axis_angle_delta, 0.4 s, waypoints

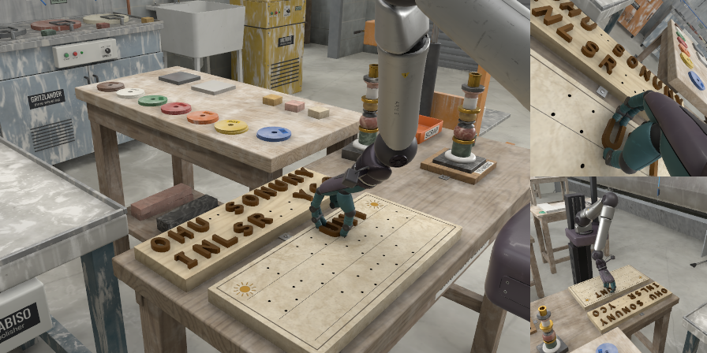R 535 -36 44, 0 0 -100, 100 9 0, 42, tips 15 18 124, 24 74 125, 6 74 125, -10 42 56, -22 42 51. Base. Camera -52 713 601, 66 -62 -43, -68 -73 1

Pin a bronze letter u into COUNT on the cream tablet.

position: 0.0 0.1 1.4; rotation: 0.27 0.62 -0.73 0.1; gripper: 5.7; thumb: 0.0 -0.6 0.0; index: 0.0 0.8 0.0; middle: 0.0 1.0 0.0; ring: 0.0 -0.3 0.3; little: 0.1 -0.3 0.3
base: 0.0 0.0 0.0
